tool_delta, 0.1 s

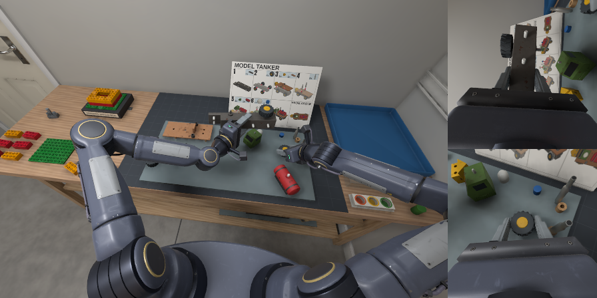R 260 641 493, -27 71 65, 92 0 38, 52. L 87 507 522, 64 1 77, -1 100 0, 46. Base. Camera 1501, 0 79 61, 100 0 0

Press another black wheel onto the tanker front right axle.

R519499483500500500490 L500499500500500500490 B500500500
